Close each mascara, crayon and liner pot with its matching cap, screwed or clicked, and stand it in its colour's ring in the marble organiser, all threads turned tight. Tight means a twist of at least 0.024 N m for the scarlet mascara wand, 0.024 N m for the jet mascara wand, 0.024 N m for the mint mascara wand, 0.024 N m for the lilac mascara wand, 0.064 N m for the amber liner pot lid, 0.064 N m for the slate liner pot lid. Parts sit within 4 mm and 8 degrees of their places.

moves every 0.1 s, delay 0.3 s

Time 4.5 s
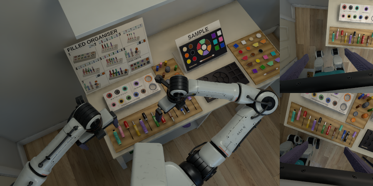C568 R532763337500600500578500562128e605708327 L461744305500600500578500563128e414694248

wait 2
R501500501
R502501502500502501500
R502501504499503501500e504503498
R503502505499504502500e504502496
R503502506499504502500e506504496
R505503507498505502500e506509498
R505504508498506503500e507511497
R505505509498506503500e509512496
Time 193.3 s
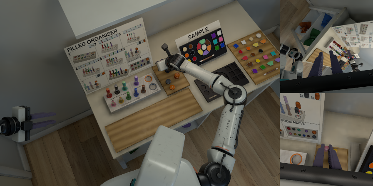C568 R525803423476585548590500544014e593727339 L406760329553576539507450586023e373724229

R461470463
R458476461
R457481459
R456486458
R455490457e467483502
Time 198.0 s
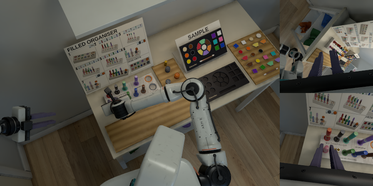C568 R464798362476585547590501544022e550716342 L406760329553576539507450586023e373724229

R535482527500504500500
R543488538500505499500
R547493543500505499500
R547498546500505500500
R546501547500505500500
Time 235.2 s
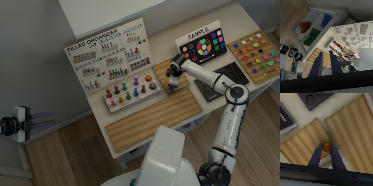C568 R541814391500600500485500401029e592727339 L406760329552576539507450586023e373724229

R467485510500449499500
R465488511501450500500
R466492511501451500500
R468494510500453500500
R472498508500459500500
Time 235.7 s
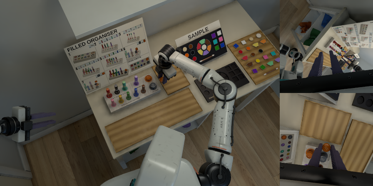C568 R524804396500600500570500428029e577725343 L406760329552576539507450586023e373724229

R478502507501467500500
R485505505501479500500
R491506503500489500500
R496504502500495500500
hold
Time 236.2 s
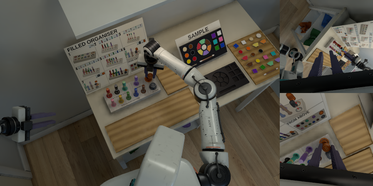C568 R511803400500600500599500486029e563728345 L406760329552576539507450586023e373724229

hold
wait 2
R500502500
R500505500
R500507500
R501506501
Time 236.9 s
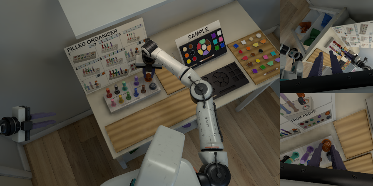C568 R510805400500600500600500493029e559729345 L406760329552576539507450586023e373724229

R501505501
R500505500
hold
R500502500
R500501500
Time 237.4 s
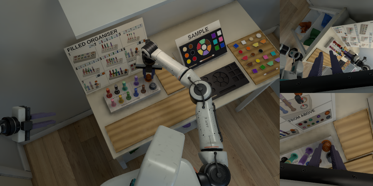C568 R510808401500600500600500493029e559731345 L406760329552576539507450586023e373724229

hold
hold
R500502500500514500500
R500503500500530500500
R500504500500542500500
R500505500500551500500
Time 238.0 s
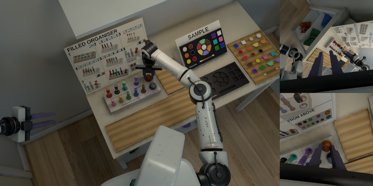C568 R510809401500600500599500484029e559731345 L406760329552576539507450586023e373724229

R500505500500555500500e500497499
R500505500500555500500
R500506500500555500500
R500505500500556500500
R500505500500556500500
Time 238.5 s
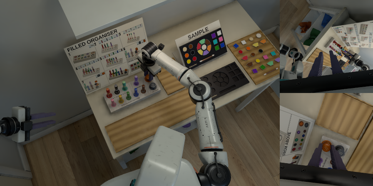C568 R510809401500600500555500416029e558731345 L406760329553576539507450586023e373724229

R500505500500556500500
R500505499501556500500
R500505499501555500500
R500505500500555500500e497498500
R500505500499556500500e496498499
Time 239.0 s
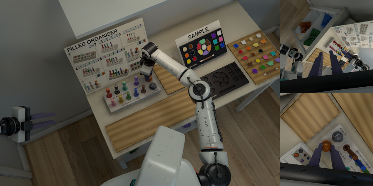C568 R510809400500600500444500417029e559729345 L406760329552576539507450586023e372723229

R500505500500556500500e498498500
R500505500500556500500e499499500
R500505500500556500500e499500500
R500505500500555500500e496498501
R500506500500555500500
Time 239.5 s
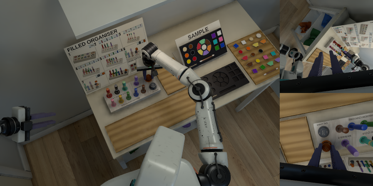C568 R510809400500600500400500508029e558727345 L406760329552576539507450586023e372724229

R500506500500556500500
R500507500499556500500
R500508500499555500500
R500509500500555500500
R500510500500554500500
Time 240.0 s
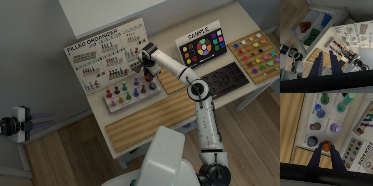C568 R510809400500600500449499586029e557726344 L406760329552576539507450586023e372724229

R500510500499547500500
R500511500499536500500
R500511500500520500500
hold
R500510499499501500500
